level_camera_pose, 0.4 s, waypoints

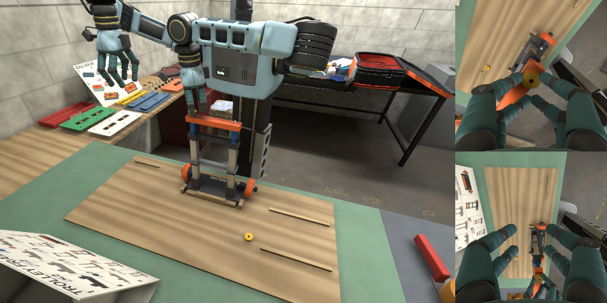R -309 213 656, 1 100 1, 29 -1 96, 40, tips 18 -28 131, 19 28 131, -19 28 131, -19 -28 131. L -88 289 624, 8 100 2, -25 0 97, 21, tips 19 19 131, 19 -19 131, -19 -6 128, -19 7 128. Base. Camera 652, 1 58 81, 100 -3 0
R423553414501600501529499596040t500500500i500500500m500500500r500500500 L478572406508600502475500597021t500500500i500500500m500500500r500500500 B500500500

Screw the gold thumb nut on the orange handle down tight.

L477572402506600494572500570006t500491497i500515495m500505498r500495498
